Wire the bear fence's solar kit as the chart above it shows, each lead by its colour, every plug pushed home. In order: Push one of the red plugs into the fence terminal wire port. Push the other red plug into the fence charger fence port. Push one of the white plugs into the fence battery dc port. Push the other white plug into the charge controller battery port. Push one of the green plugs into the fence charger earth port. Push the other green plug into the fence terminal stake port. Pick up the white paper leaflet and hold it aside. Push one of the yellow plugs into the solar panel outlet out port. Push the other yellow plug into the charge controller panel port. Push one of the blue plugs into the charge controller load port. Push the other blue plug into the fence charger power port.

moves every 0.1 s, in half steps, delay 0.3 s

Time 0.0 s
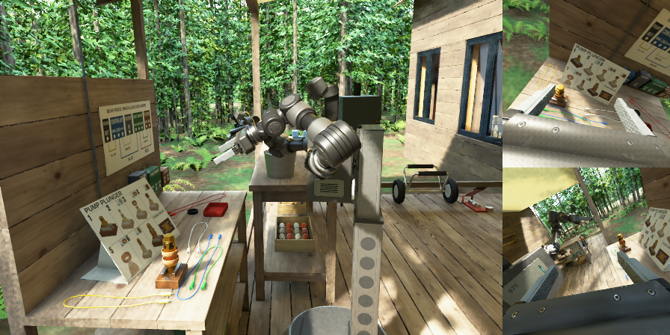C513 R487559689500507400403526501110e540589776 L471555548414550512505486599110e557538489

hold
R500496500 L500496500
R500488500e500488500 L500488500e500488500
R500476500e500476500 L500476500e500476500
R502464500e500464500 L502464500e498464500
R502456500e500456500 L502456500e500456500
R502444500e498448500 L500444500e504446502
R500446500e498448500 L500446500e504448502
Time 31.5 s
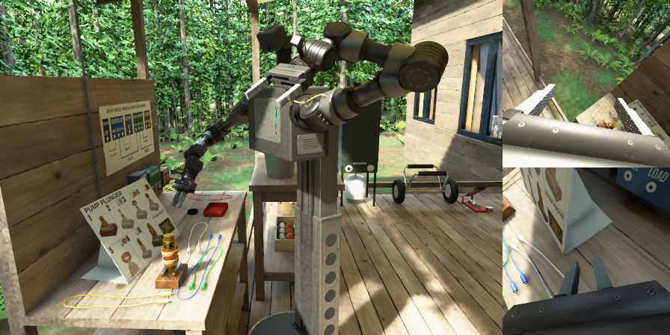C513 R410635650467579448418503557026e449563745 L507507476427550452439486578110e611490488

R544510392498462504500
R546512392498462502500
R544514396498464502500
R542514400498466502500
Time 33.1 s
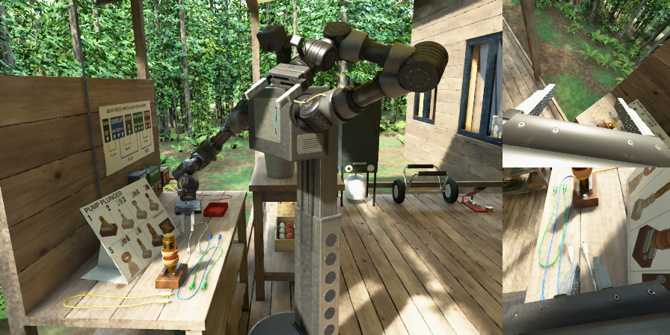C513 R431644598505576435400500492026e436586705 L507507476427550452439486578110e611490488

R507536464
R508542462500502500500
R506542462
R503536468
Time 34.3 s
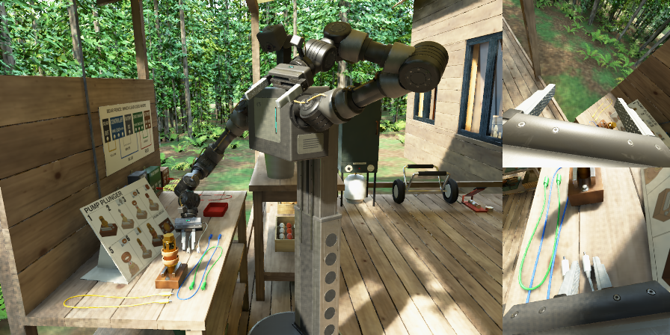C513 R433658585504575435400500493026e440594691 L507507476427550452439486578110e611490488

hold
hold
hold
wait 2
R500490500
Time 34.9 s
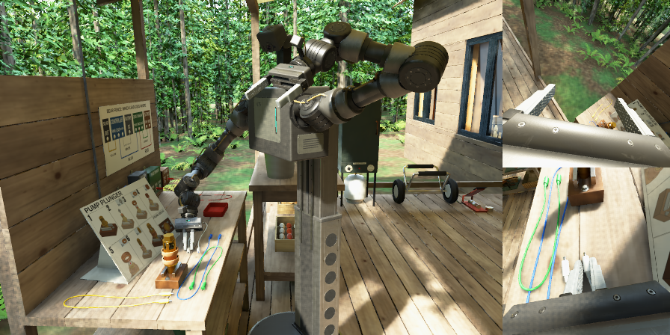C513 R433658584504575435400500493012e440594691 L507507476427550453439486578110e611490488

R500472500
R498446504500502500500
R496422508500506500500
R491402514500514500500
R487390520500524500500
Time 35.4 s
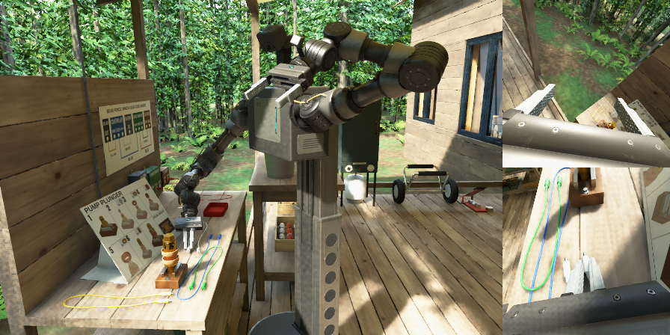C513 R433656584504575434400500493012e440593691 L507507476427550453439486578110e611490488

R483394529500534500500
R479404535500538500500
R474418547498540500500
R466432559494540502500
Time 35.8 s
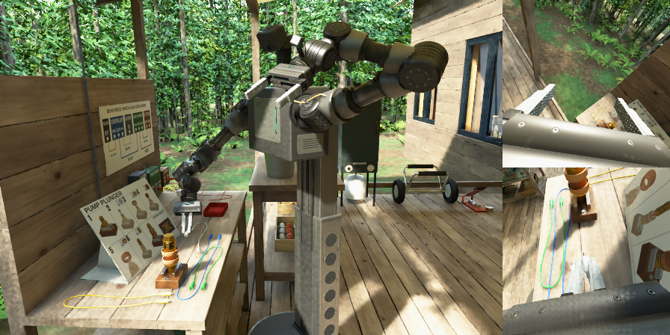C513 R431638587498575434400500503012e435588696 L507507476427550453439486578110e611490488

R459448576492542502500
R452464594492540502500
R448476606494540502500
R445488612498538502500
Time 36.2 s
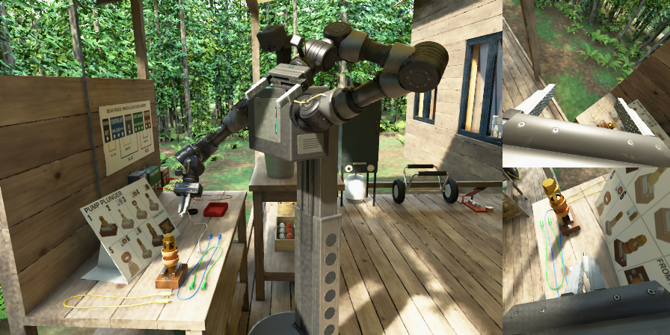C513 R426621596480574436404499529012e431581702 L507507476427550453439485578110e611490488

R445496614500538502500
R445500614500538500500
R445500614500540500500
R445500614500538500500
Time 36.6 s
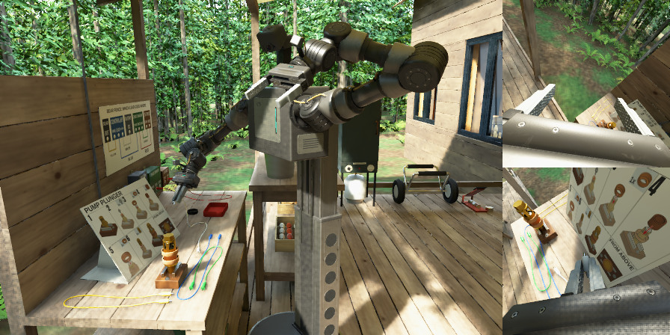C513 R416615616462571441416500554012e436575721 L507507476427550453439486578110e611490488

R445502616500538500500
R445500616500540500500
R447500614500540500500
R449500614500536500500
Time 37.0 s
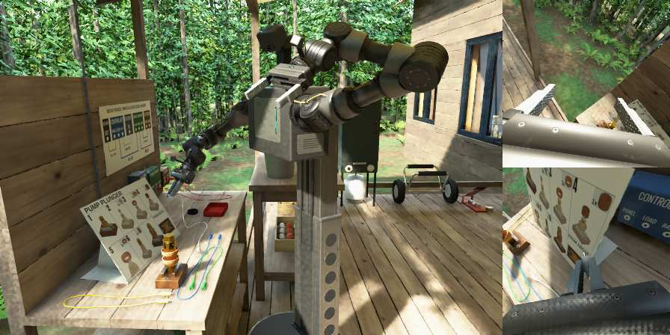C513 R407615635450572451430500572012e443566737 L507507476427550453439485578110e611490488

R449504614502534500500
R449508614502534500500
R452518608502536498500
R458528598502538494500
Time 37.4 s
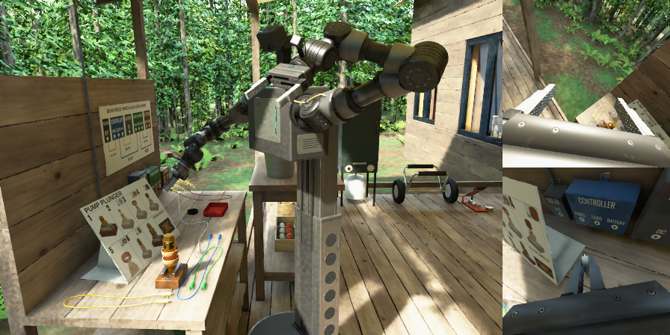C513 R395616661438572468454501589012e449555749 L507507476427550453439485578110e611490488

R469544577502540492500
R476560555502538494500
R477566535500534496500
R471560523500530498500
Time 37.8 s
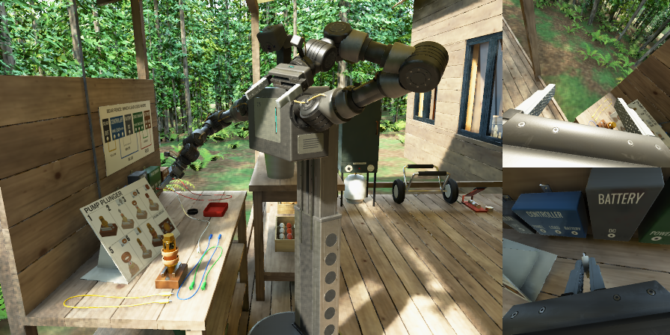C513 R386618680434573482474500596012e451547754 L507507476427550453439485578110e611490488

R469544515500524498500
R474526507500516500500
R482510503500508500500
R492504502
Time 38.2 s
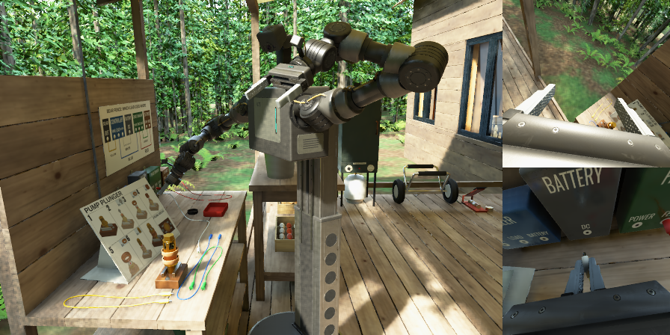C513 R380630691434575500500501600012e451556750 L507507476427550453439486578110e611490488

hold
hold
hold
R486502501
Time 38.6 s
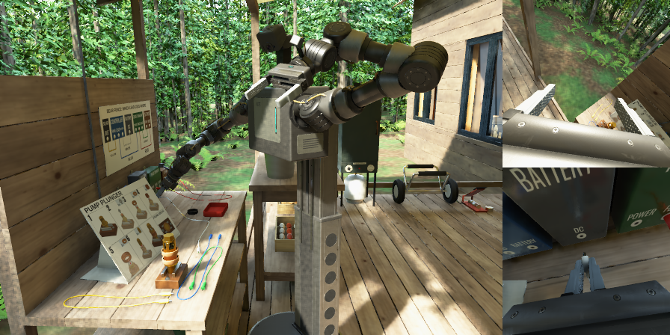C513 R376634692435576505508501600012e449560747 L507507476427550453439486578110e611490488

R470504501500502500500
R462504502
R464504501
R472502503
R480500503
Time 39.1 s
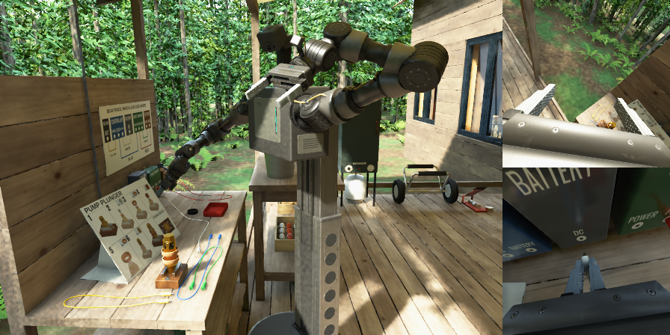C513 R373635692435576505508500600012e449561746 L507507476427550452439486578110e611490488

R482498501
R482498501
R476498501
R470498503
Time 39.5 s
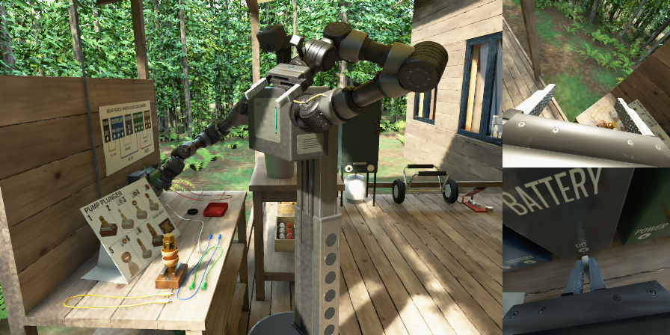C513 R367635692435576505509500600012e447563743 L507507476427550453439486578110e611490488

R464498505
R460498504
R464498505
R470500505
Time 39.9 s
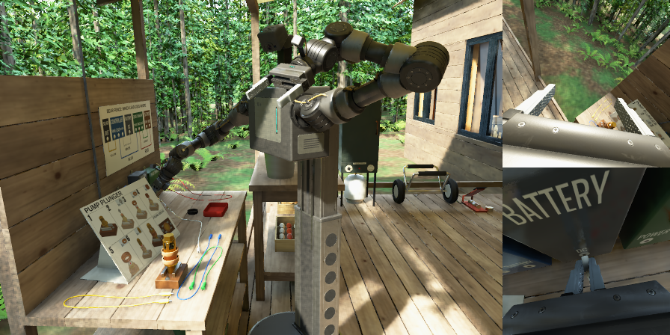C513 R365635693436576505509500600012e446564742 L508507476427550453439485578110e611490488

R480500503
R492500502
R500500502
R502500500
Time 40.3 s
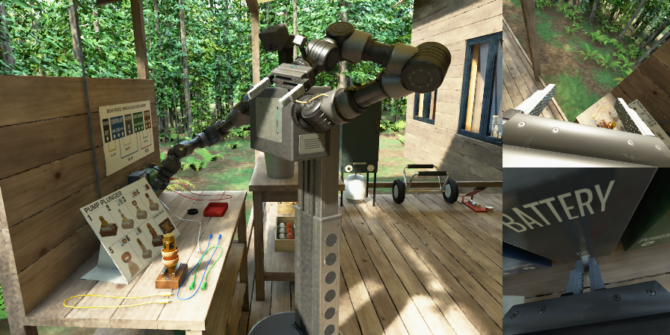C513 R364635693437578505508500600012e445564740 L508507476427549453439485578110e611490488

hold
R502498498
hold
hold
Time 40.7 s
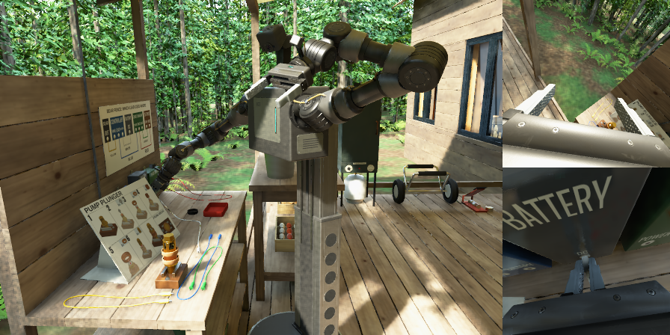C513 R364635693435576505509500600012e446563742 L507507476427550452439486578110e611490488

hold
R502498500500500500514
hold
hold
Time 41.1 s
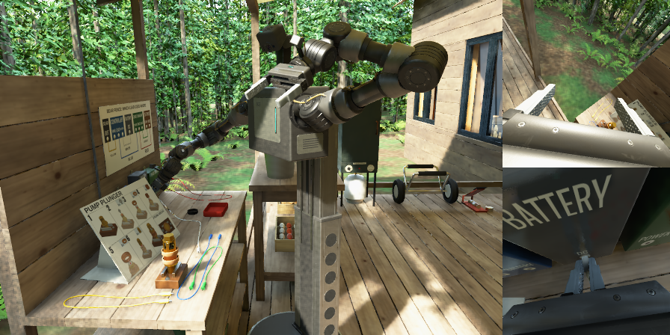C513 R364635693435576506509500600012e446564742 L507507476427550452439486578110e611490488

R502500500
R508496500
R520484499
R536472491502498500500
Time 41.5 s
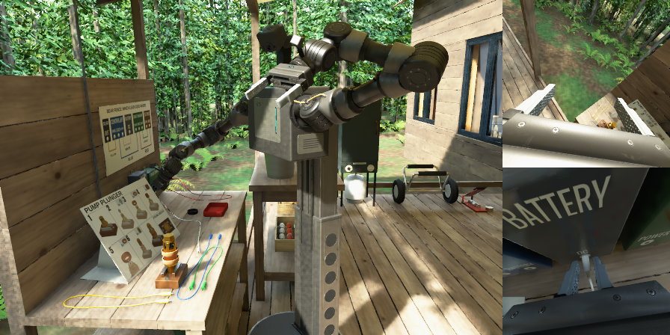C513 R364635693435576506509500600026e446563742 L507507476427550452439486578110e611490488

R553464478502494500500
R562468460500486500500
R562480446500474498500
R559496434502464496500
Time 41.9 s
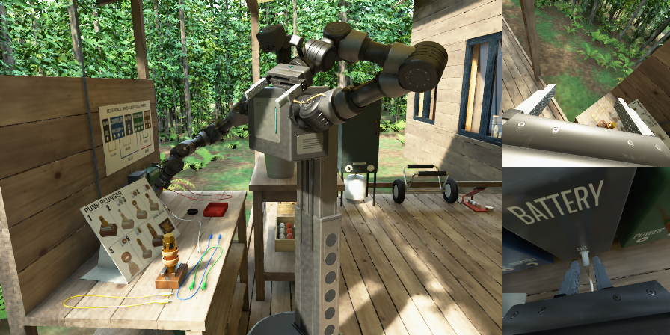C513 R368632692435576506509500600026e447562744 L507507476427550452439486578110e611490488

R555504426504460496500
R551508422502460498500
R551510420502460498500
R551510420502462498500
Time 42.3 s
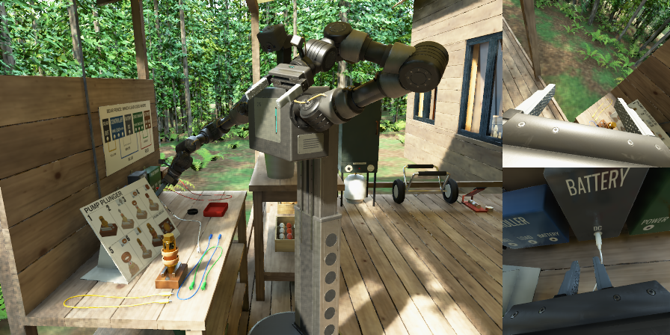C513 R380628683435576496493499600026e448559746 L507507476427550452439485578110e611490488

R553510420502462496500
R553510422502462496500
R551510422502460498500
R553510422502460498500
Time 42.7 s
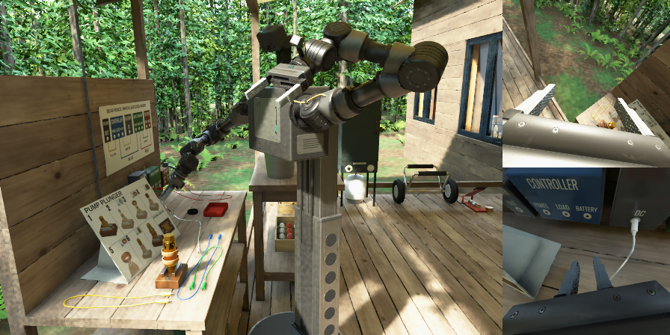C513 R389629669439577483470497595026e448563744 L507507476427550452439486578110e611490488

R553510420502460496500
R553510422502462496500
R555510422502460496500
R555510424502460498500
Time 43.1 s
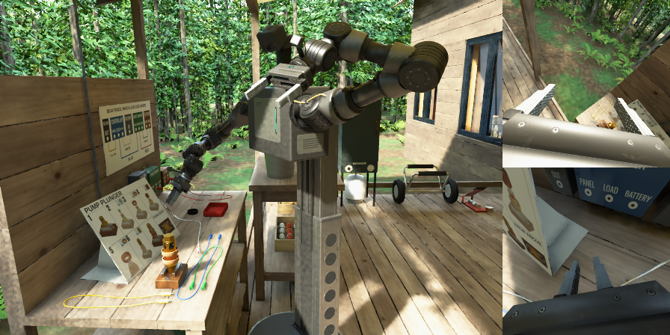C513 R401632651448579467443496582026e448568740 L507507476427550452439486578110e611490488

R555508424502460498500
R555510422502460496500
R553510424502462496500
R555510424502462496500
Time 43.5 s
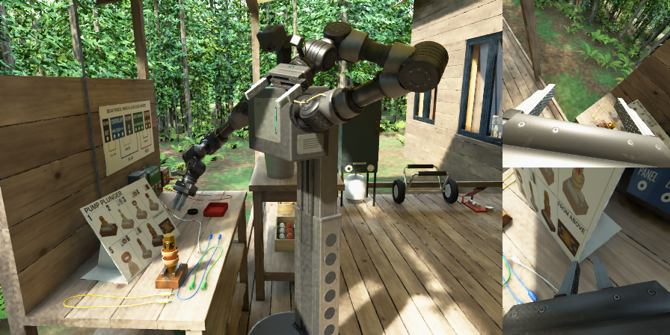C513 R412634636460580456423496564026e445574732 L507507476427550452439486578110e611490488

R557510424502460498500
R557510422502462498500
R559512418502462498500
R559514420502462496500
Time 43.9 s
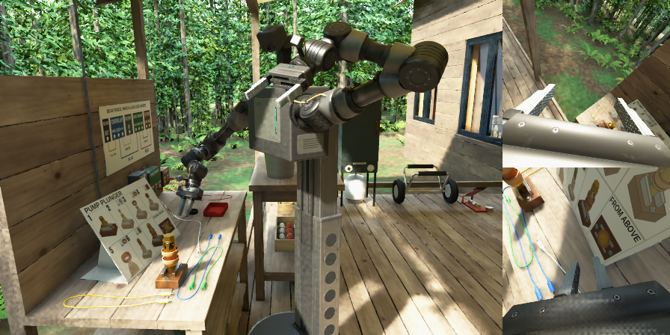C513 R421635623473582449410497544026e441580721 L507507476427550452439486578110e611490488

R553518426502462496500
R540520444502468498500
R526518461502474498500
R513514479502478498500
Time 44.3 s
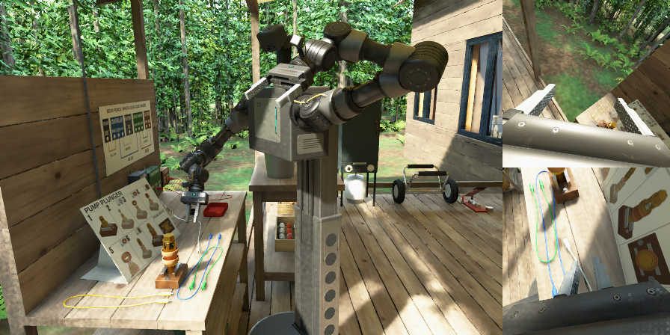C513 R433638607488583445402498519026e437586706 L507507476427550452439486578110e611490488

R504512488500486498500
R502510494500492500500
hold
hold
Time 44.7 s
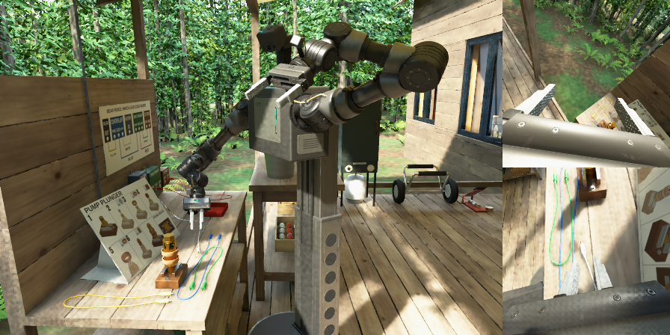C513 R441642596502584445400500496026e436588697 L507507476427550452439486578110e611490488

hold
R502512492
R505528482
R509546472500502498500
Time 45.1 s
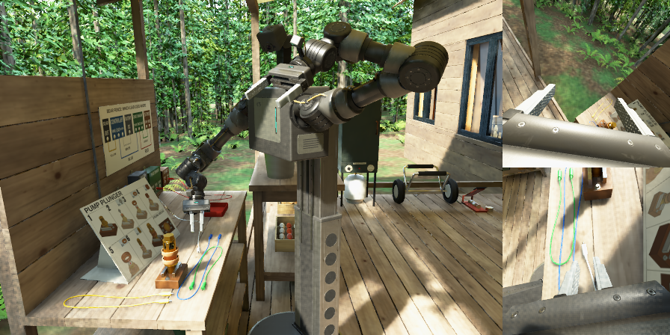C513 R441643596504584446400500492026e436588696 L507507476427550453439486578110e611490488

R509554466
R507554466
R503546470
R503534478
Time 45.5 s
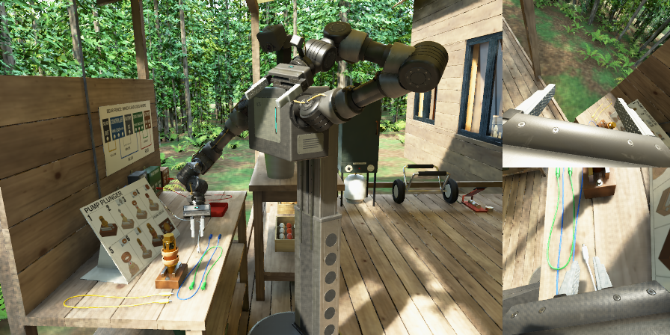C513 R442649592504584446400500493026e438591693 L507507476427550452439486578110e611490488

R501522486
R500510492
hold
R500500500
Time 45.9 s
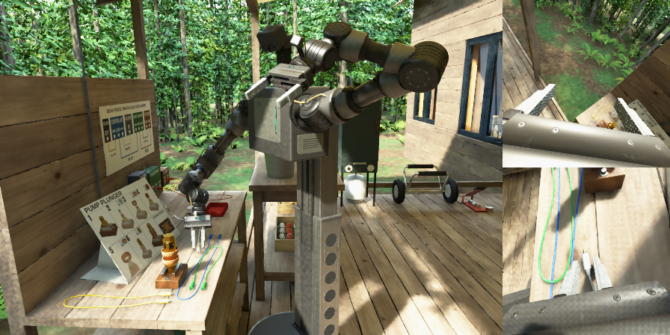C513 R443657586504584446400501493026e441595687 L507507476427550452439486578110e611490488

hold
hold
R500500500500500500475
hold
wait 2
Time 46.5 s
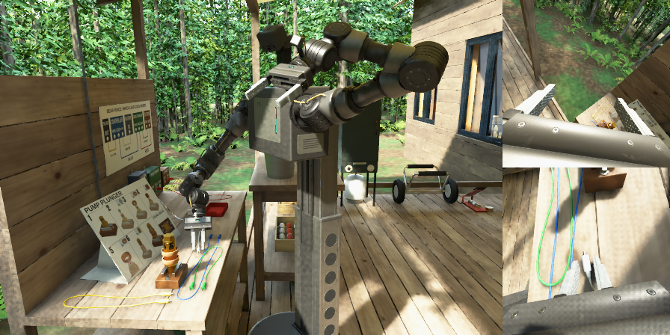C513 R443659585504584446400500493026e442595687 L507507476427550453439486578110e611490488

R500490500
R500472500
R498448502
R496428506498496500500
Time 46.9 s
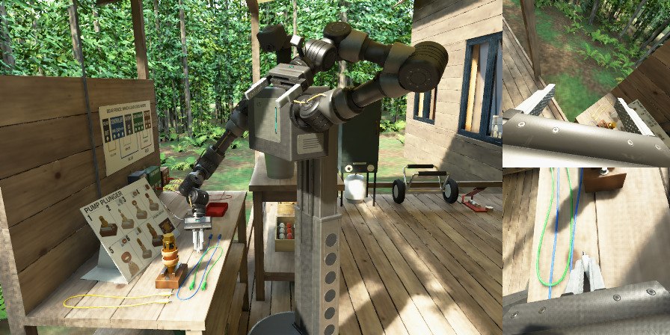C513 R443659585504584446400500493012e442595686 L507507476427550453439486578110e611490488

R494412508490490498500
R494402510480482493500
R491400514474476489500
R491400516470474489500
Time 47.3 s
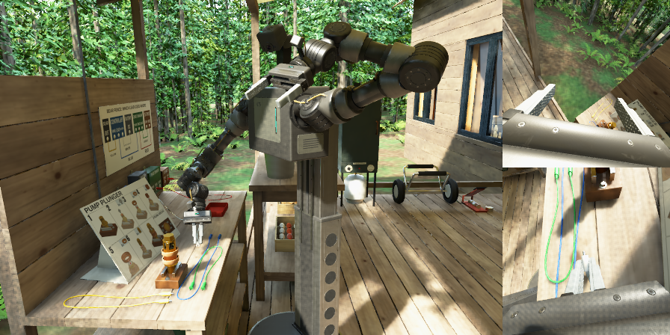C513 R443652586504584445400500493012e438593687 L507507476427550453439486578110e611490488

R489400518470474489500
R489402518470474489500
R487402518470472489500
R487408521470472489500
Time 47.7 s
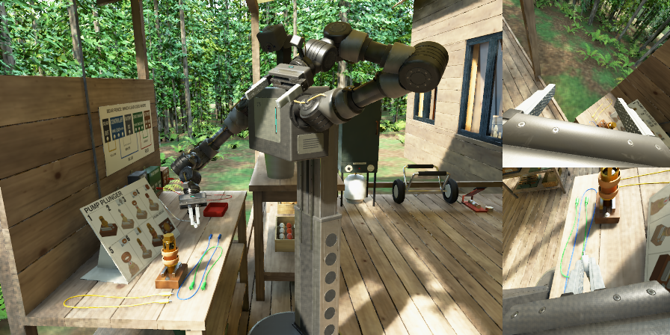C513 R441633588515575436402503481012e432585695 L507507476427550453439485578110e611490488

R483414527470472489500
R479422533470474491500
R472430539472480491500
R466438545476490493500
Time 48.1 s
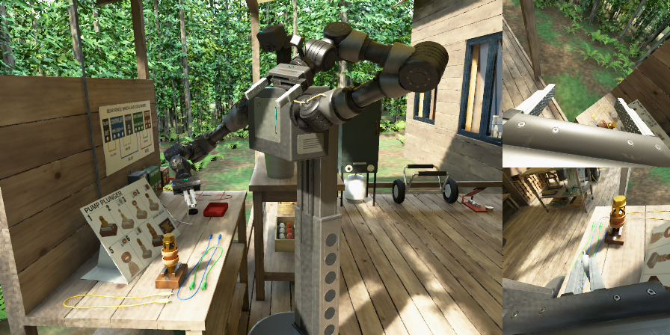C513 R439614591532560427407504463012e428577703 L507507476427550453439485578110e611490488

R454448554484506495500
R443460564492524498500
R431470575498536498500
R423484585500542500500
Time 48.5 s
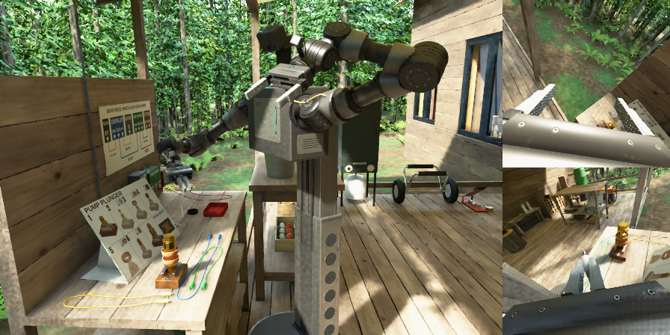C513 R433597599547541422414501448012e427571710 L507507476427550453439486578110e611490488

R418492591500542500500
R414498593500542500500
R412502593500540500500
R414510593500540500500
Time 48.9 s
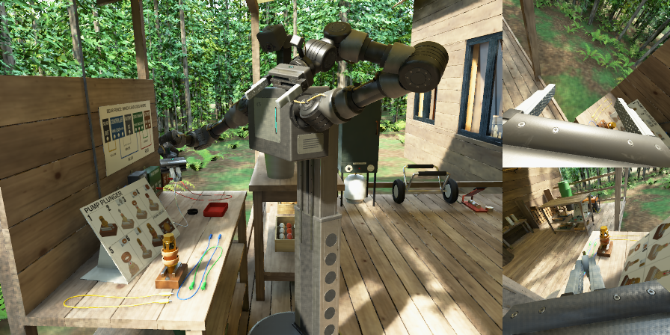C513 R420591613531539413406500467012e433565727 L507507476427550453439485578110e611490488

R418518589500540500500
R425532585500542500500
R443530562500532500500e535496529
R471520533500518500500
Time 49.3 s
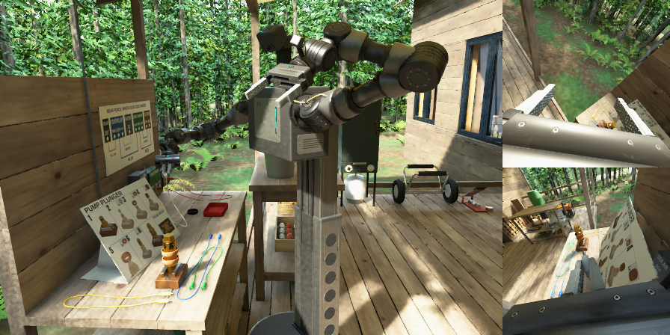C513 R403591632506539408400500493012e442558742 L507507476427550453439485578110e611490488

hold
hold
hold
hold
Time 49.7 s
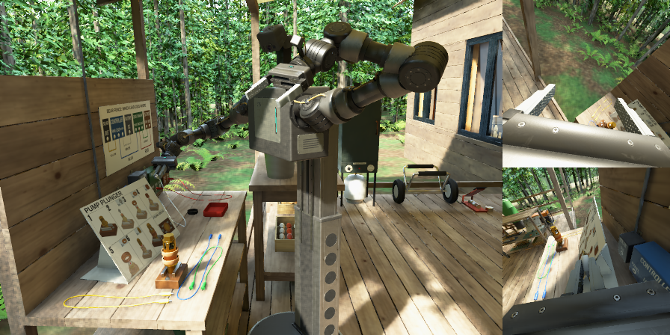C513 R392596645486538409401500515012e449556749 L507507476427550452439486578110e611490488

hold
R490510510504514496500
R481520517506530490500
R479526523508538488500
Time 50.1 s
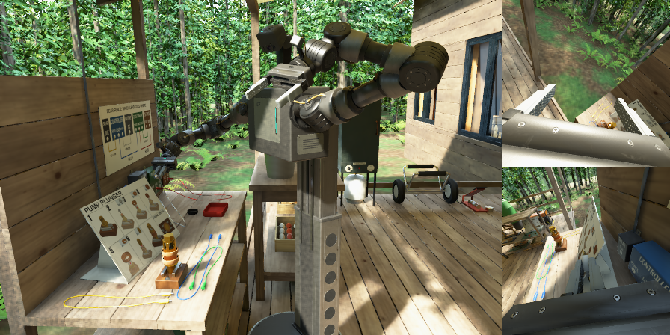C513 R392596644486539409401500515012e449556749 L507507476427550453439485578110e611490488

R481526521511538486500
R481526521511536486500
R481530519511536486500
R483532517510536488500
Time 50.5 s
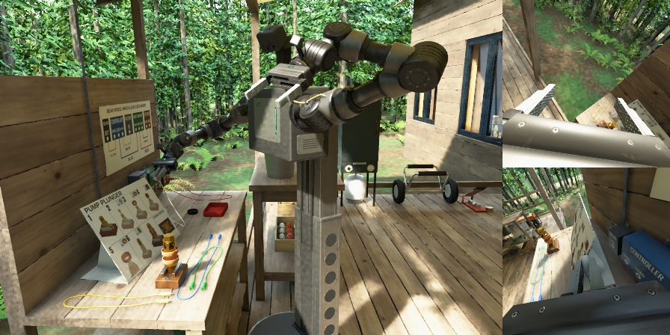C513 R389600647474543414405504531012e451555750 L507507476427550453439486578110e611490488

R485532517510538488500
R487534518511538486500
R489536516511538486500
R489538516511536486500
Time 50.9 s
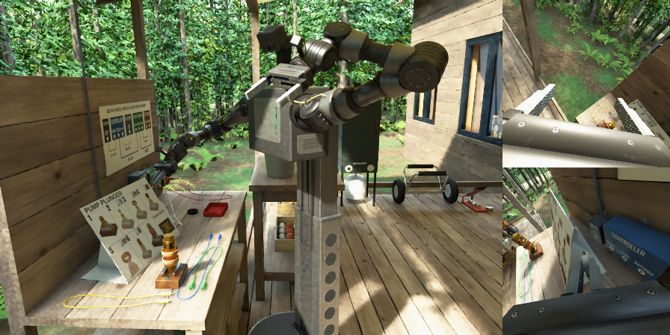C513 R385604651460551424414509551012e453556751 L507507476427550452439486578110e611490488

R489542516511536486500
R487546518511536486500
R487552518511538486500
R487552518511538486500
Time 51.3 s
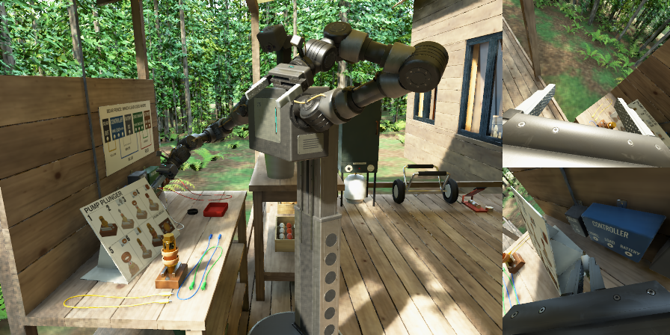C513 R383612654446561442434512574012e452561749 L507507476427550452439486578110e611490488

R485548517511538486500
R485542517513536486500
R485538517513536486500
R485534513511536486500
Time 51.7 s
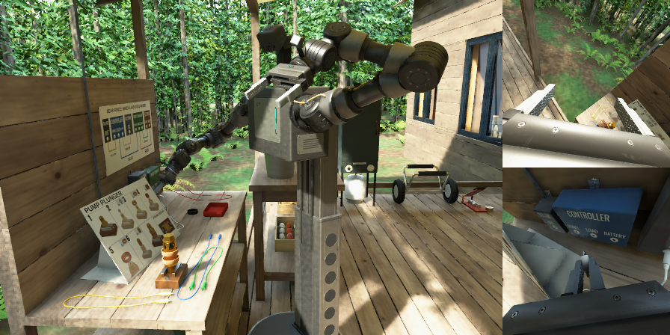C513 R380622658440570461456512589012e451568743 L507507476427550452439486578110e611490488

R485528513511536486500
R486522511510534488500
R486516509508532488500
R488512506506526490500
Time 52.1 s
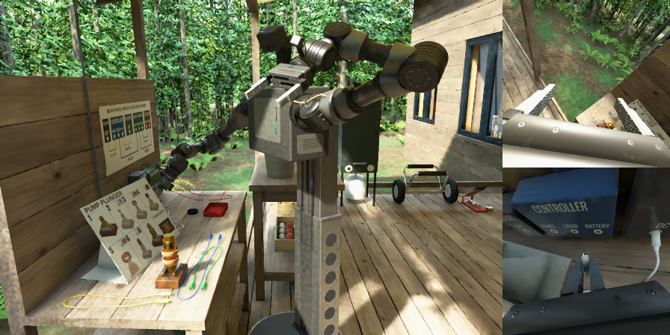C513 R377630661439577481479507598012e447575734 L507507476427550452439486578110e611490488

R490508506506520492500
R492506504504514494500
R494504502502510496500
R496500502
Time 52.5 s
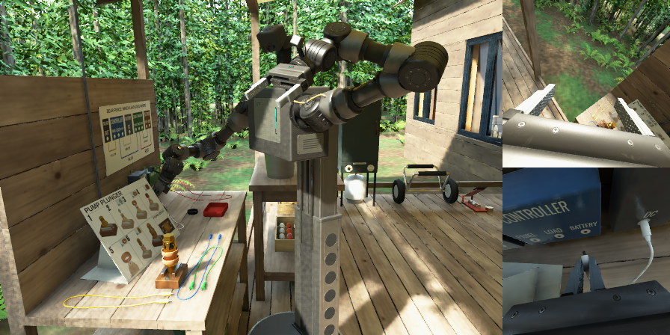C513 R375633663443582498501503600012e441580722 L507507476427550452439486578110e611490488

hold
hold
hold
R486506503
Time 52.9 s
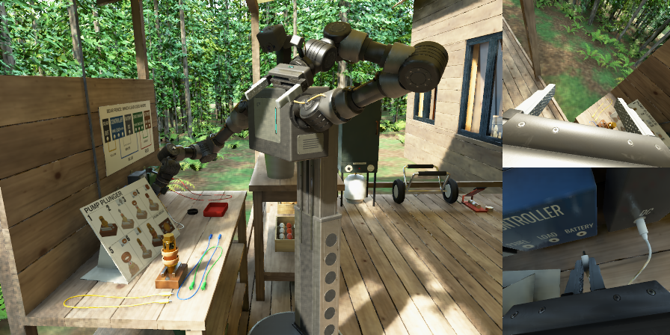C513 R373634663446584504509500600012e439581717 L507507476427550452439486578110e611490488

R472510505502500500500
R464510507
R466504503
R474502503
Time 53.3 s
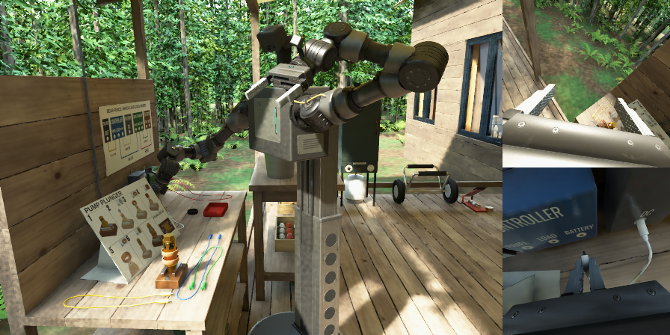C513 R372635664446584505509500600012e439581717 L507507476427550453439485578110e611490488

R480500501
R482498503
R480498503
R476500503
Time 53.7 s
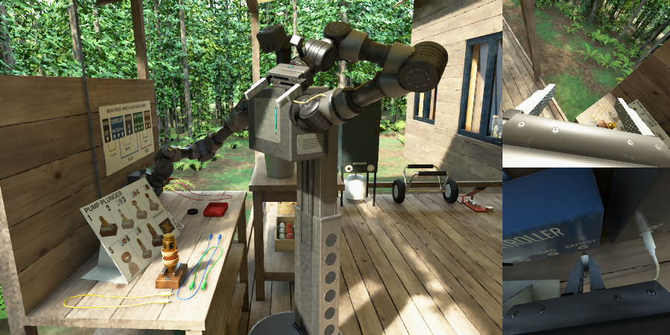C513 R366636664446584505509499600012e437580716 L507507476427550453439486578110e611490488

R464500505
R456500506
R450500506
R488510502500500498500
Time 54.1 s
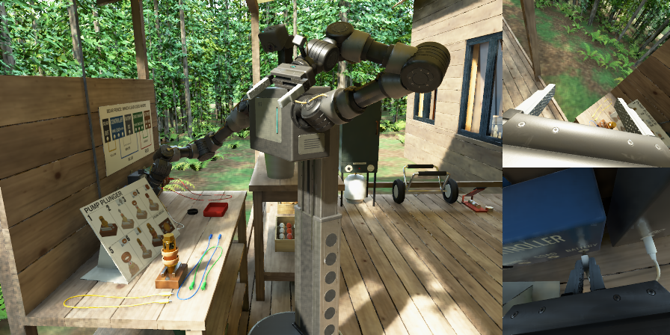C513 R364636665447585505508499600012e436579716 L508507476427550453439485578110e611490488

hold
hold
hold
hold
